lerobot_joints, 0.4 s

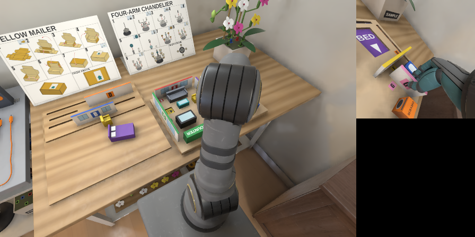R joints 13 13 -35 117 -39 30 73, 320 -358 75, -2 -3 -100, 5 -100 3, 4, tips 12 29 104, 17 47 105, 3 46 106. Torso joints 450. Base. Camera 4 123 613, 53 -28 -80, -48 -88 0
{"j1.pos": 13.0, "j2.pos": 12.9, "j3.pos": -34.6, "j4.pos": 116.5, "j5.pos": -39.5, "j6.pos": 29.7, "j7.pos": 72.7, "grip.pos": 6, "thumb_x.pos": 12.3, "thumb_y.pos": 29.2, "thumb_z.pos": 104.3, "index_x.pos": 17.2, "index_y.pos": 46.6, "index_z.pos": 105.5, "middle_x.pos": 2.9, "middle_y.pos": 46.1, "middle_z.pos": 105.6, "t1.pos": 449.8, "forward.pos": 0.0, "left.pos": 0.0, "turn_left.pos": 0.0}

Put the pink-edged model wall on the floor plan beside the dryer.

{"j1.pos": 13.0, "j2.pos": 12.8, "j3.pos": -34.6, "j4.pos": 116.5, "j5.pos": -39.5, "j6.pos": 29.6, "j7.pos": 72.8, "grip.pos": 13, "thumb_x.pos": 12.1, "thumb_y.pos": 26.6, "thumb_z.pos": 104.6, "index_x.pos": 17.2, "index_y.pos": 50.3, "index_z.pos": 105.3, "middle_x.pos": 2.7, "middle_y.pos": 49.5, "middle_z.pos": 106.0, "t1.pos": 449.7, "forward.pos": 0.0, "left.pos": -0.1, "turn_left.pos": 0.0}
